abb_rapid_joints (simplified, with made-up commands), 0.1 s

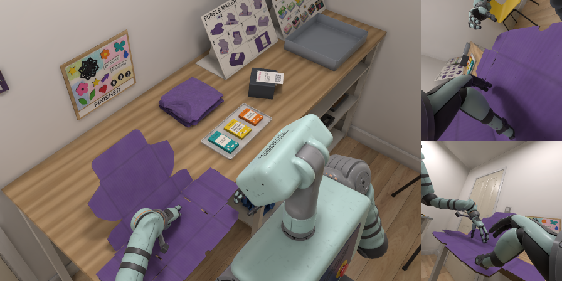R joints -23 12 10 117 130 -76 -39, 287 -185 862, 22 83 -51, 66 26 70, 52, tips 13 7 104, 18 72 105, 3 71 105. L joints 43 32 -50 102 72 -64 -19, 448 5 823, 31 -5 -95, 1 100 -5, 81, tips 13 11 103, 18 -89 104, 3 -89 105. Torso joints 256. Base. Camera -118 451 1974, 45 -52 -73, -76 -65 0
T_ROB_R: MoveAbsJ [-23.4,12.5,10.1,117.2,130.0,-76.5,-39.3], v10, fine, tool0;
T_ROB_R: g_MoveTo 51.7;
T_ROB_R: Set_thumb [12.8,7.1,104.3];
T_ROB_R: Set_index [17.8,71.8,105.1];
T_ROB_R: Set_middle [3.1,71.0,104.8];
T_ROB_L: MoveAbsJ [42.5,31.8,-50.0,102.2,71.9,-64.4,-18.9], v10, fine, tool0;
T_ROB_L: g_MoveTo 80.6;
T_ROB_L: Set_thumb [12.9,10.7,103.2];
T_ROB_L: Set_index [18.1,-89.0,104.3];
T_ROB_L: Set_middle [3.2,-89.5,104.8];
Set_torso [255.8];
Set_base [0.0,0.0,0.0];

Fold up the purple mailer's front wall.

T_ROB_R: MoveAbsJ [-25.0,12.3,4.5,116.7,129.3,-74.9,-52.4], v300, fine, tool0;
T_ROB_R: g_MoveTo 51.4;
T_ROB_R: Set_thumb [12.9,7.1,104.3];
T_ROB_R: Set_index [17.8,71.5,104.9];
T_ROB_R: Set_middle [3.2,71.2,104.8];
T_ROB_L: MoveAbsJ [44.7,31.6,-50.2,98.6,78.7,-65.9,-19.5], v150, fine, tool0;
T_ROB_L: Set_thumb [12.6,10.8,103.2];
T_ROB_L: Set_index [18.1,-89.1,104.3];
Set_torso [257.0];
